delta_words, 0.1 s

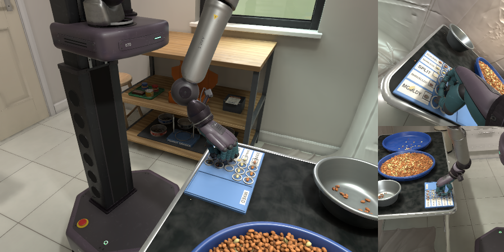R 106 476 598, 2 100 -2, 89 -3 -45, 0, tips 18 39 106, 20 51 107, 6 44 69, -10 41 61, -22 40 55. Base. Camera 486, 1 51 86, 100 -1 0

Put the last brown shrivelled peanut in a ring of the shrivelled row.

R down 1 ccw 19t501501500i500499499m500500501r500500501l500500500
